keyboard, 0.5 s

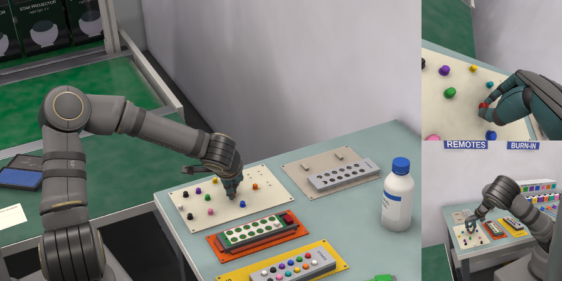R -23 952 1239, 1 100 2, 31 -2 95, 2, tips 13 27 104, 13 48 106, 6 36 60. Base. Camera 965, -4 55 84, 100 8 0

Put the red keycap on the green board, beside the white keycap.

> d24 r40 s32 x2
